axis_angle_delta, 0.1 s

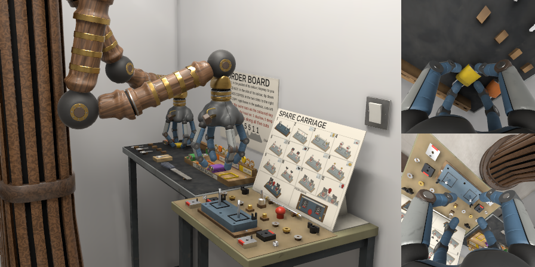R 374 -303 184, 0 0 -100, 10 100 0, 78, tips 0 -49 179, 49 0 179, 0 48 179, -48 0 179. L 638 518 20, 0 0 -100, -100 7 0, 52, tips 0 35 179, 34 0 179, 0 -36 179, -34 0 179. Base. Camera -354 -1538 598, 46 86 -23, 88 -47 0

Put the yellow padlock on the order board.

right position: 0.0 0.0 0.0; gripper: 7.8; thumb: 0.0 0.0 0.0; index: 0.0 0.0 0.0; middle: 0.0 0.0 0.0; ring: 0.0 0.0 0.0
left position: -0.1 0.0 -0.1; rotation: -0.03 0.99 0.11 0.2; gripper: 4.6; thumb: 0.0 0.1 0.0; index: -0.6 0.0 0.0; middle: 0.0 0.5 0.0; ring: 0.5 0.0 0.0
base: 0.0 0.0 0.0
